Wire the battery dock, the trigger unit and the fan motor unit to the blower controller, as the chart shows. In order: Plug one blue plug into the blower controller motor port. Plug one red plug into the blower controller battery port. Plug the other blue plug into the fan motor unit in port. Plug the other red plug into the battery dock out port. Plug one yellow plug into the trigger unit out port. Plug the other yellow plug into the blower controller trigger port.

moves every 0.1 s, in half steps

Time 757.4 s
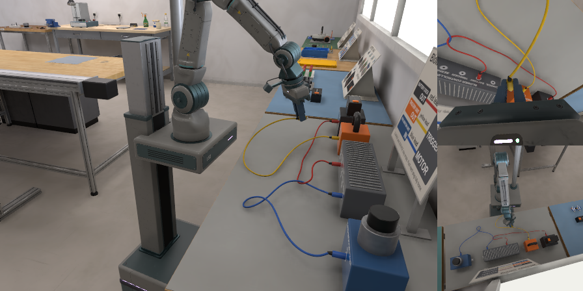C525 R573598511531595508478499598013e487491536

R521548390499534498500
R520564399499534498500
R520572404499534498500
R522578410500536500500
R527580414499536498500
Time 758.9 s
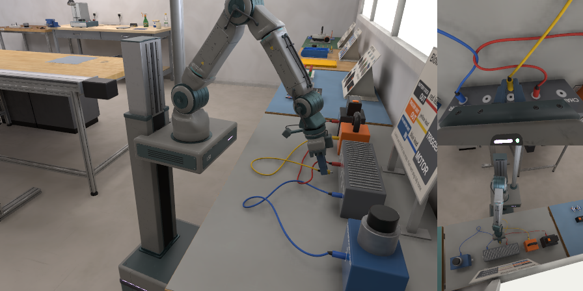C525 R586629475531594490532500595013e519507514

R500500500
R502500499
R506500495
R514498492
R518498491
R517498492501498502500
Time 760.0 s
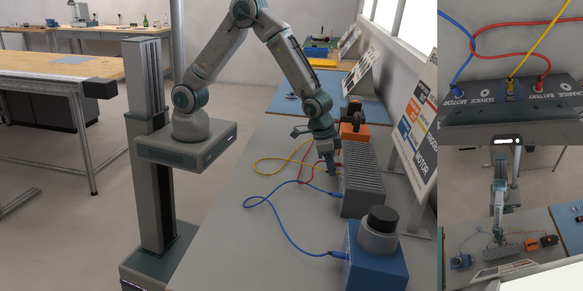C525 R591628472530595490532500595013e523509513

R516500495
R520500493
R524500492
R523500490
R521500491
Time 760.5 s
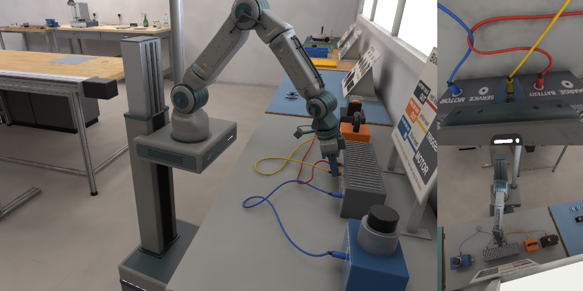C525 R593628472529595491531499595013e525511513

hold
hold
R511500494
R503500498
R499500498
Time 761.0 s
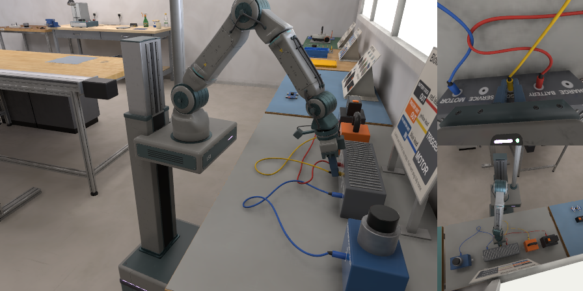C525 R593628472530595490531500595013e524510513

R496500501
R496500501
hold
hold
R500500500500500500500
hold
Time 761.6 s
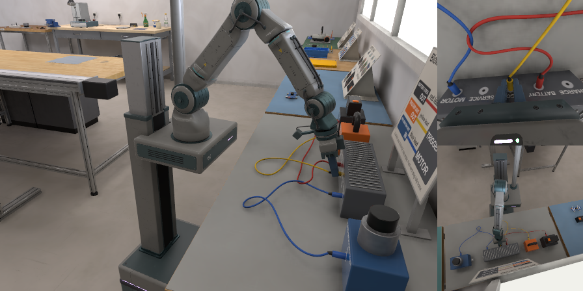C525 R593628472531595490532500595013e524510513

hold
hold
R498500501500500500515
hold
hold
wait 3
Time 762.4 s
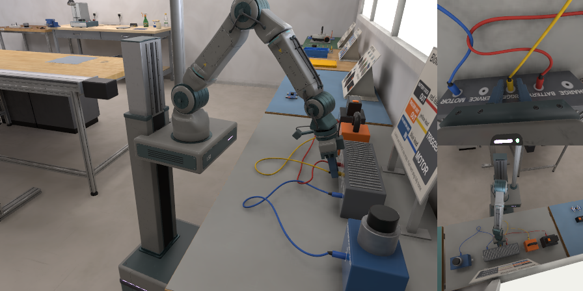C525 R593628472531595490532500595028e524510513

R497492500
R493478500
R485458504
R478436507501500502500
R469420512501500502540
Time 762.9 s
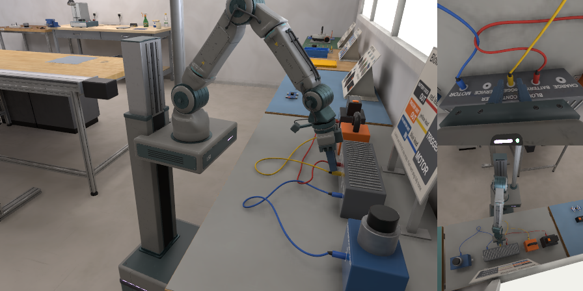C525 R591621472531595490531500595028e519506516

R458414515500500500540
R451420518500500500528
R448430517
R452446517
R463464514
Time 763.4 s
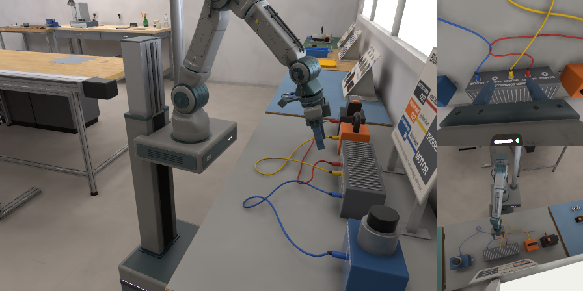C525 R579602476531595490532500595070e503496525

R476480508
R490492503
hold
R500500500
hold
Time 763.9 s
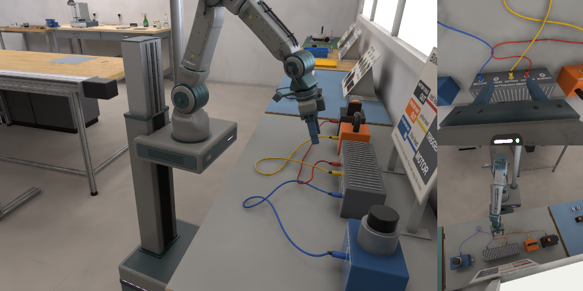C525 R576600477530595490532500595070e499495527

hold
hold
hold
hold
hold
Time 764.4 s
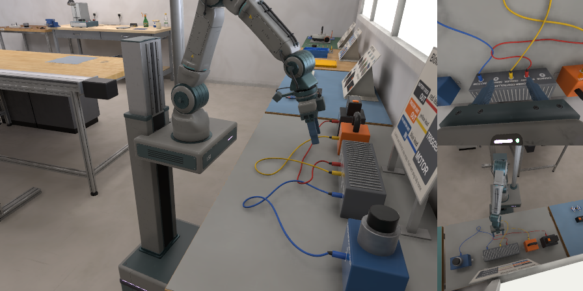C525 R576600477530595490532500595070e499495527

done
